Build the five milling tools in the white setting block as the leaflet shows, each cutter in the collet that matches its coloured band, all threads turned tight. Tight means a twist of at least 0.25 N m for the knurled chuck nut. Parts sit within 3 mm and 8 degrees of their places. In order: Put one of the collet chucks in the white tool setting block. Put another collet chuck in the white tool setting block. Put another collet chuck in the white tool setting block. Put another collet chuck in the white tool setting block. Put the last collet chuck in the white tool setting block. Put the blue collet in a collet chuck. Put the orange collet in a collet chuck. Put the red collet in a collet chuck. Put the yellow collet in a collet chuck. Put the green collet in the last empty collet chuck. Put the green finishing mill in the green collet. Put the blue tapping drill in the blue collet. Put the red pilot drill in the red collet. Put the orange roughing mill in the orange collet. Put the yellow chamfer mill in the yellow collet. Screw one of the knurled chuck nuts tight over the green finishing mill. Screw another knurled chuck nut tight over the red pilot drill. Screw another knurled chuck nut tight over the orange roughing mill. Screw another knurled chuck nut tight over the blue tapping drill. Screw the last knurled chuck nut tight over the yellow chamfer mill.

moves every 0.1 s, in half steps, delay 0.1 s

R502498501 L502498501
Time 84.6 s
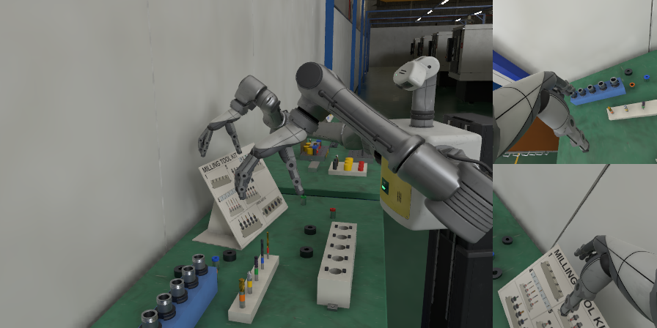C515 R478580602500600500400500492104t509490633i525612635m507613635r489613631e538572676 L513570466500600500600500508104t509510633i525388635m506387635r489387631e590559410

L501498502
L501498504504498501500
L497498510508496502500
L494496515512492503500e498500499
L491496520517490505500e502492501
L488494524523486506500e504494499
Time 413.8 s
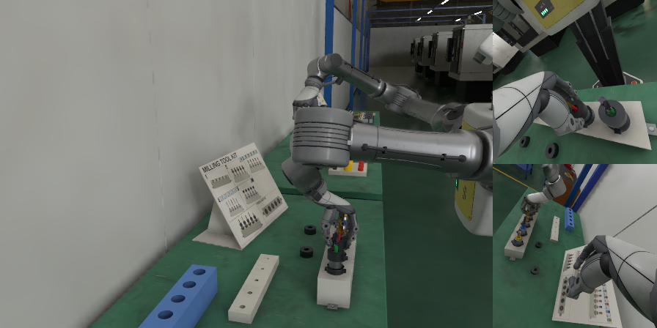C515 R554567633500600500435500424008t517534623i518568624m507547580r489543571e648549656 L560623515499600500400499490034t515473634i526423635m507424635r489456568e534538437

L505498497500614500500t501479494i498512497m500510497r500500497
L505496497500614500500t501481495i499511498m500509497r500499497e497510598
L503498497498616499500t501483496i499509499m500508498r500499497
L503498497498616501500t500491498i500504499m500504499r500500499e507500586
L503496497499614502500t500499500i500500499m500499500r500501502
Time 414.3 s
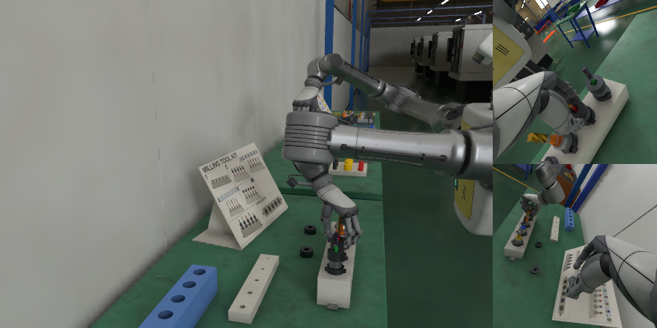C515 R554567633500600500435500424008t517534623i518568624m507547580r489543571e649549656 L560623515501600501441500581034t515474634i526423635m507424635r489455563e533541460

L503498497499566502500t500500499i500499500
L501498496499478502500t500501500m500499500e500496494
L499498496499412502500i499500500m500499500
L499498496500390500500i500499500m500498500e493504438
L501498496501386498500t500501500i500497500m500498500
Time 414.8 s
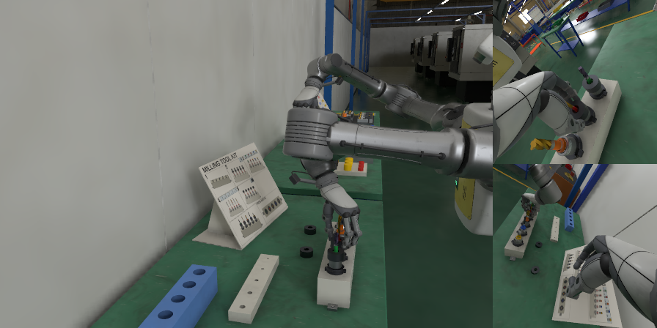C515 R554567633500600500435500424008t517534623i518568624m507547580r489543571e648549656 L560623515499600500425499566039t514477634i525421635m507422635r489456566e533540456

L501498496501386498500e499496415
L501498496500388500500i500499500
L503498497502388501500t500501500i500501500r500500501e511486404
L503500497502386501500t501497500i500504500m500503500r500500506e518472408
L501498496502386501500t501496500i500505500m500504500
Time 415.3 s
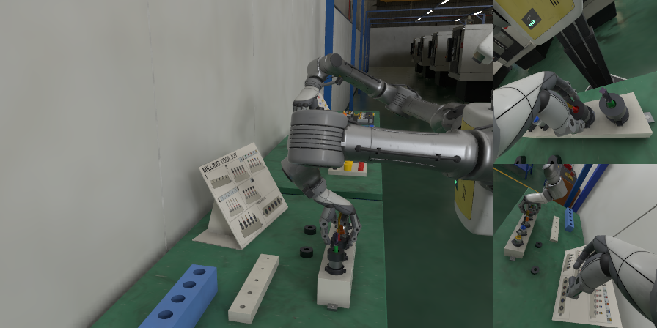C515 R554567633500600500435500424008t517534623i518568624m507547580r489543571e649549656 L560623515499600499405499470041t514478634i525421635m507421635r489457567e535536433

L501498498502412499500i500501500m500501500r500500504
L502496499504456499500t501486497i499505499m500505498r500500499
Lt502475493i499510497m500510496r500500497
L502498499502498501500t502475493i499511497r500500497e500496500
Lt502475493i499512497m500511497r500500497
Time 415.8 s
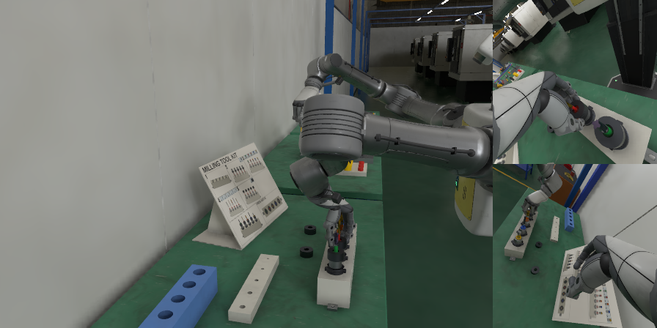C515 R554567633500600500435500424008t517534623i518568624m507547580r489543571e648549656 L560623515500600500424500435034t515474634i526424635m507424634r489456569e538530425

Lt502475493r500500497
Lt502477494r500500497
L503498497500524500500t501479495i498510498m500508498r500499497
L503498497500568500500t501481495i498508498m500507498r500499497e481544543
L502498499500602500500t501485497i499506499m500505499r500499497
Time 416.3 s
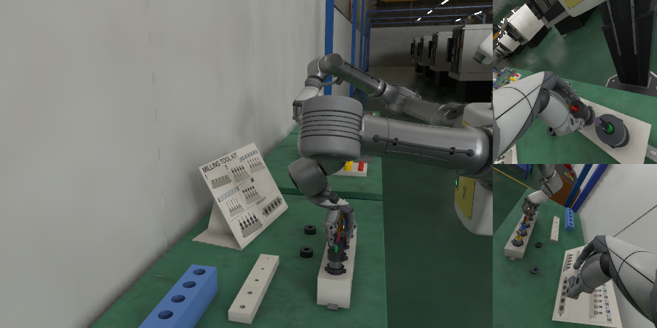C515 R554566633500600500435500424008t517534623i518568624m507547580r489543571e649548656 L560623515499600500412499452034t515474634i525424635m507424635r489456564e536534428

L504498499498614499500t501486497r500499497e477540595
L504498499498598499500t500487497
L502498499498568499500t500487497m500505498r500499498
L503498497500546500500t500488498i499506499m500504499r500499499e496506547
L502498494499538502500t500489498r500499499
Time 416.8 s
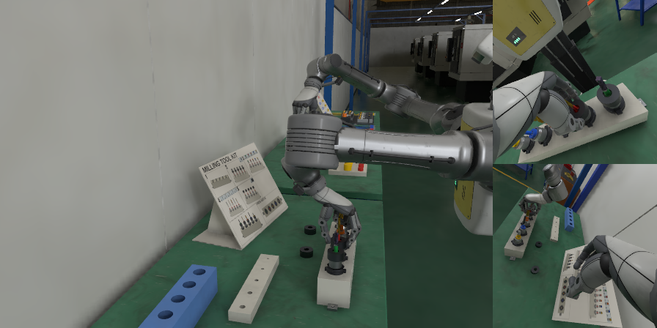C515 R554567633500600500435500424008t517534623i518568624m507547580r489543571e649548656 L560623516501600501403500524034t515474634i525423635m506425635r489454560e533540445

L501498496500500500500t500488498
Lt500488497
Lt500488497i500506499
Lt500488497
Lt500488497
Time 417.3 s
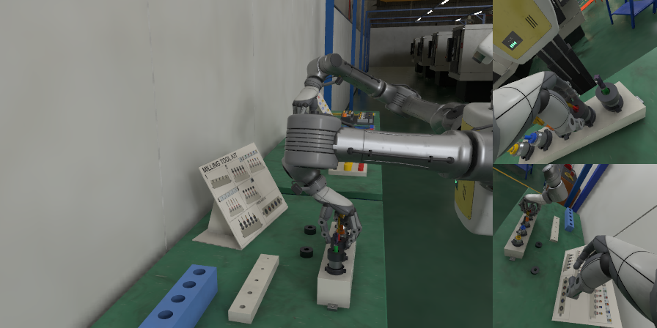C515 R554567633500600500435500424008t517534623i518568624m507547580r489543571e649548656 L560623515501600501403501524034t514474634i526423635m506425635r489454560e532540445

Lt500488498
L503500495t500495499i500503499m500502499
L503500490499496502500t500501500i500499500m500499500r500501502
L503500490499490502500t501486497i499506499m500505499r500503510
L502500492500484500500t503472492i498512497m500511496r500502507
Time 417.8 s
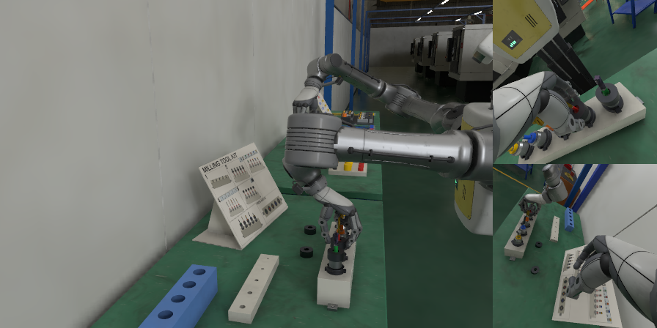C515 R554567633500600500435500424008t517534623i518568624m507547580r489543571e649548656 L560623515500600500402500521036t514476634i526424635m506425635r489455563e533540444

L502500494500486500500t504462487i498517496m500516494r500500502
L503500495500494500500t504463487r500500497
L503502495500504500500t504464487r500500497
L503502495500512500500t504464487r500499497
L503504495500520500500t504464487r500499497
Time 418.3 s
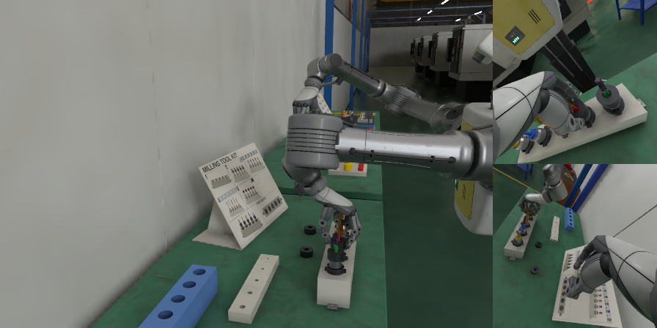C515 R554567633500600500435500424008t517534623i518568624m507547580r489543571e649548656 L560623515500600501402500520033t515474634i526425635m507426634r489456564e533540443

L503504495500530500500t504465487r500499497e498504531
L502502494498534499500t504465487r500499498
L502502492498536499500t504465488
L502502492500528500500t504465488r500499499
Lt504465487
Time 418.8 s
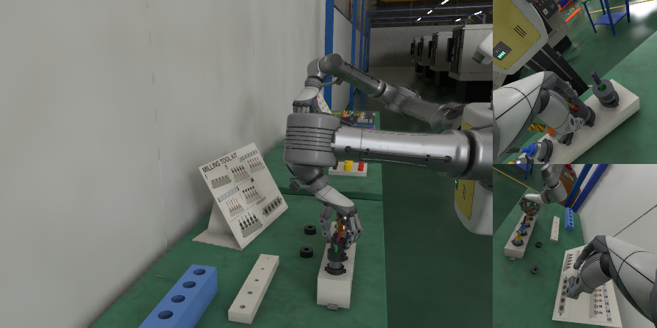C515 R554567633500600500435500424008t517534623i518568624m507547580r489543571e649548656 L560623515500600501410500544033t515474634i525424635m506426634r489454561e532541449

L502504492500506500500t504465487
Lt504465487
Lt504465487
Lt504465487
L501498496500500500500t503465487
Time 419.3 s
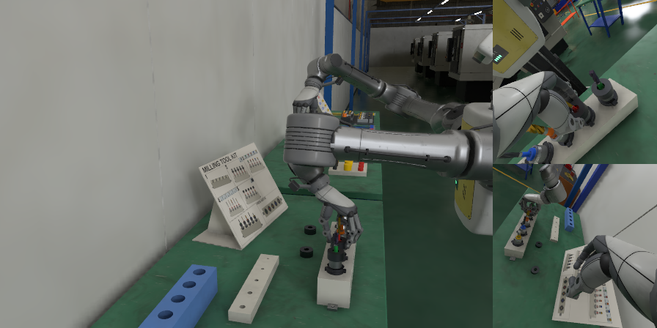C515 R554567633500600500435500424008t517534623i518568624m507547580r489543571e649548656 L560623515500600501411500546033t515474634i525424635m506426634r489454560e532541450

Lt503465487
Lt503465487m500515495
Lt503465488
Lt503465488
L503498497500500500500t503465487
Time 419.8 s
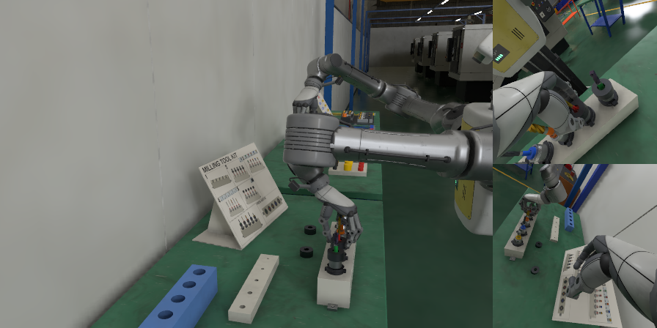C515 R554567633500600500435500424008t517534623i518568624m507547580r489543571e649548656 L560623515500600501411500545033t515473634i525424635m506426635r489454560e532541450

Lt503465487
Lt503465487
Lt503465487
Lt502477493i499511497m500510496
Lt500494499i500503499m500502499
Lt500501500i500499500m500499500
hold
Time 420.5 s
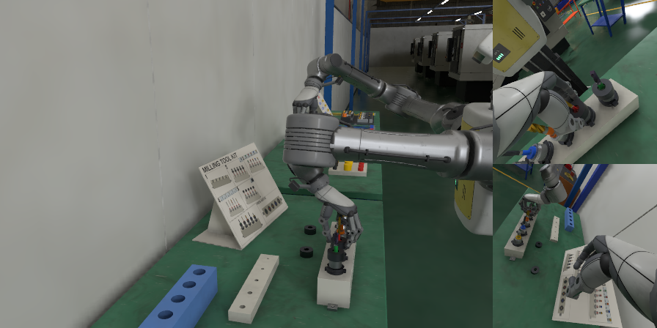C515 R554567633500600500435500424008t517534623i518568624m507547580r489543571e649548656 L560623515500600501410500544035t514476634i525423635m506425635r489454560e532541450

Li500499500m500499500
Lt500499500i500499500m500499500
Lt500502499i500496500m500496500
Lt499505499i500495500m500494500r500502504
Li500497500m500495500r500501506
L501500498t500502500m500498500r500501507
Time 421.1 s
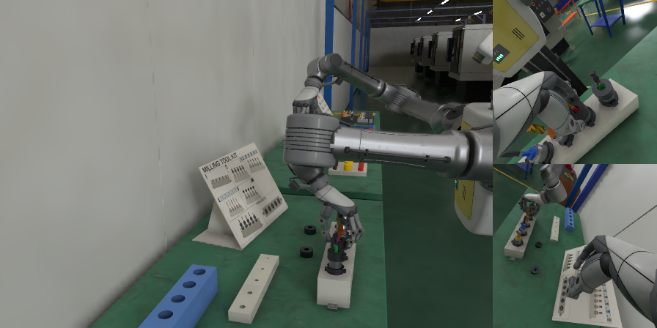C515 R554567633500600500435500424008t517534623i518568624m507547580r489543571e649548656 L560623515500600501410500545045t514480633i525419635m506420635r489455562e532541450

Lt500499501r500501506
Lr500501505
Lr500501503
Lr500501502
hold
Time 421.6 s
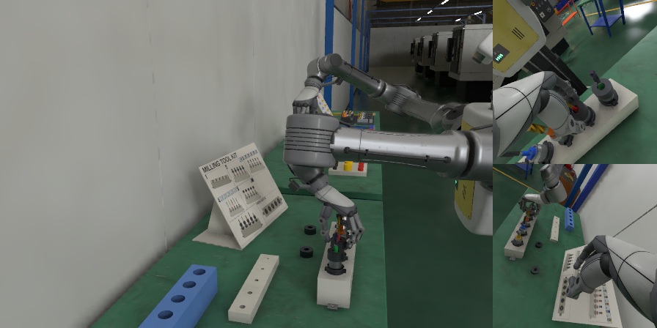C515 R554567633500600500435500424008t517534623i518568624m507547580r489543571e649548656 L560623515500600501411500545045t514480634i525418635m506419635r489457571e532541450

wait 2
L501498496500504500500
hold
L501500498
L501500498500502500500
hold
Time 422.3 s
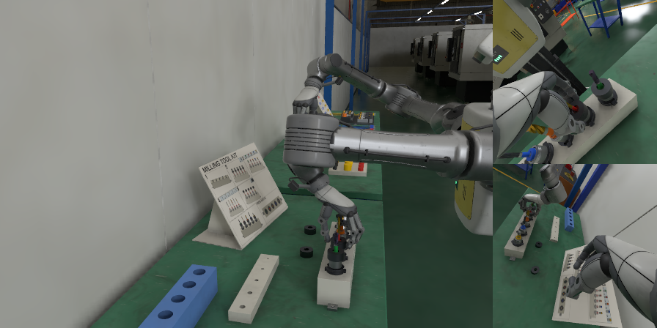C515 R554567633500600500435500424008t517534623i518568624m507547580r489543571e649548656 L560623515500600500412500547045t514480634i525418635m506419635r489457571e532541450

hold
L501484496
L502464492
L504444493
L503434495t500501500m500499500e507458496
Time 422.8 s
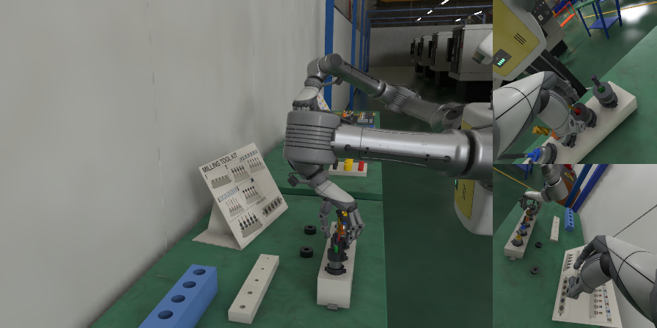C515 R554567633500600500435500424008t517534623i518568624m507547580r489543571e649548656 L560617514500600501412500547045t514480634i525418635m506419635r489457571e533538449

L501428498i500499500
L501426498500498500500
L496424501500492500500t499504500i500496500m500496500
L489426503500484500500t500501500i500499500m500499500e510458492
L473446509498480499500t499504500i500497500m500497500
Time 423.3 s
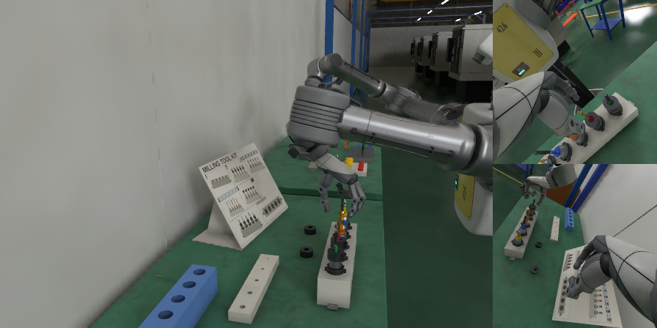C515 R554567633500600500435500424008t517534623i518568624m507547580r489543571e649548656 L559597515500600501409500542051t513482634i525416635m506415635r489457571e536526446

L458474518498480499500i500498500m500498500
L442512526500478500500
L428542531500474500500e491534527
L428564537500472500500
L435574543501470502500
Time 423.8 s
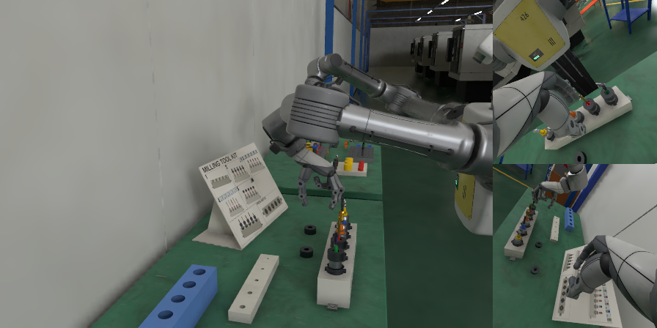C515 R554567633500600500435500424008t517534623i518568624m507547580r489543571e648549656 L543601523501600500402501521055t513485634i525414635m506414635r489457571e534530450

L453580554501470502500
L471582563501470502500e496554557
L494582571501470502500
L512580573501470502500
L526576575501470502500
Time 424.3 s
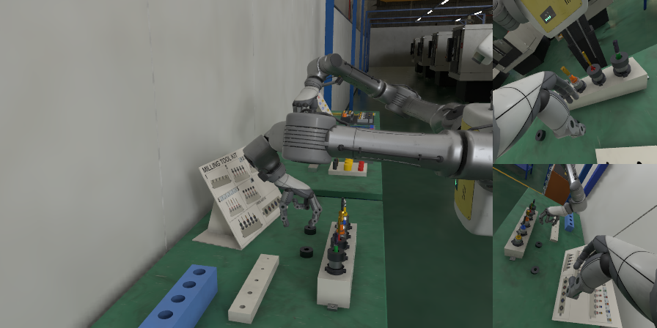C515 R554567633500600500435500424008t517534623i518568624m507547580r489543571e649549656 L537623540501600499400501493055t513485634i525414635m506414635r489457571e533545464

L532576575501468502500e509546554
L532576566503470503500e508544548
L531574556503474503500e510544542
L522564537502480501500
L512544518502486501500
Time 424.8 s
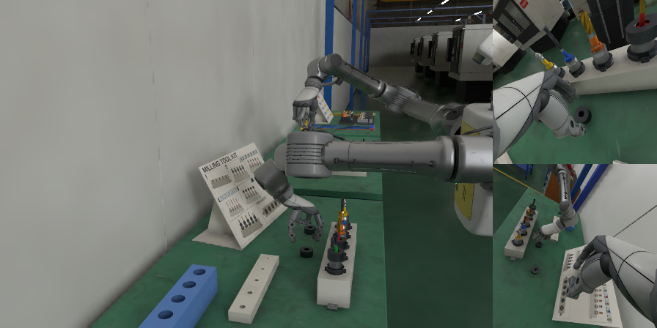C515 R554567633500600500435500424008t517534623i518568624m507547580r489543571e648549655 L544642556500600499405500469055t513485634i525414635m506414635r489457571e535556475

L505526503
L504510499
hold
hold
hold
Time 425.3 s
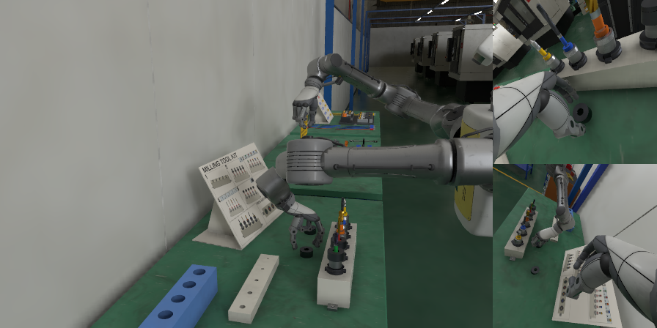C515 R554567633500600500435500424008t517534623i518568624m507547580r489543571e648549655 L544645557500600500406500466055t513485634i525414635m506414635r489457571e536558475

hold
L503510497
L503522497
L505526497
L503520497
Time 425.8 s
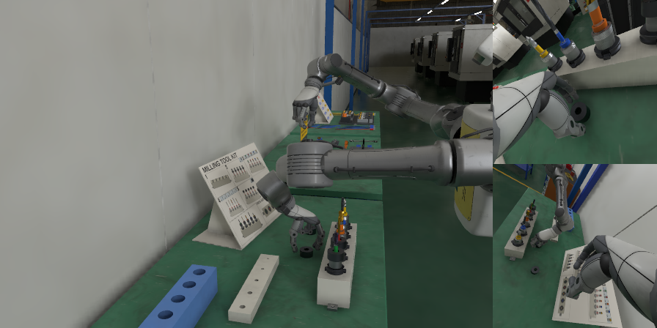C515 R554567633500600500435500424008t517534623i518568624m507547580r489543571e648549655 L544649557500600500406500466055t513485634i525414635m506414635r489457571e536561476

L503510497
hold
hold
Lt500497500i500502500m500501500
Lt501494500i500505500m500505500
Lt501491500i500508500m500508500
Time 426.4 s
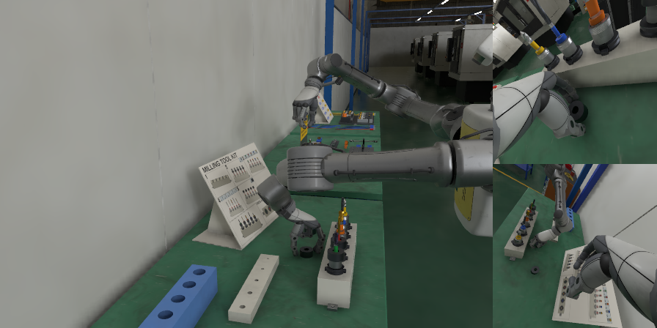C515 R554567633500600500435500424008t517534623i518568624m507547580r489543571e648549655 L545651557500600500406500466053t513484634i525415635m506414635r489457571e536562476

Lt502489500i500510500m500511500
Lt500499500i500501500m500501500
Lt500493498i500502499m500502499r500499499
Lt501486496i499506498m500504498r500500497
Lt502478494i499511498m500510497
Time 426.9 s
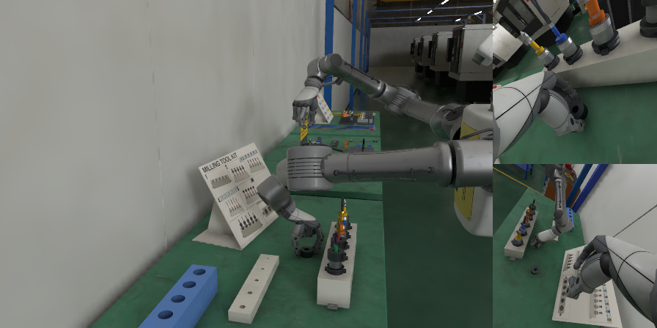C515 R554567633500600500435500424008t517534623i518568624m507547580r489543571e648549655 L545651557500600500406500466037t514475634i526422635m506422635r489456571e536562476

L501496498t501481495i499511498m500510497r500500497
L501484498t501482496r500500497e501492502
L503468497t501482496i499511498r500500497e499478502
L502444492502504501500t501482496m500509498r500500497e497464497
L500422485500508500500t501481495r500499497
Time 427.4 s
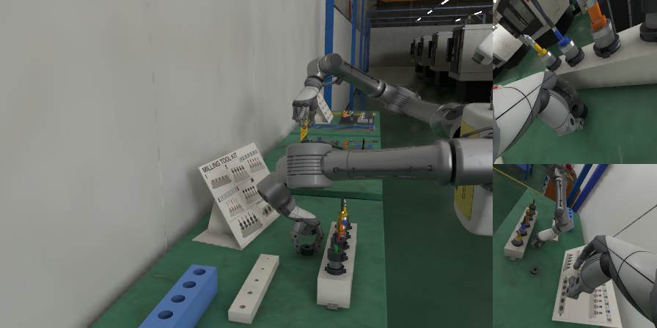C515 R554567633500600500435500424008t517534623i518568624m507547580r489543571e649548656 L545647557500600500406500467034t515473634i526423635m507423634r489457566e535557475

L495410472500510500500t501481495r500499497
L489406456500510500500t501481495i498510498r500499497e491448463
L485414438500510500500t501481495e493446449
L484422426500510500500t501481495r500499498e492454442
L492428419499510498500t501481495e496460437
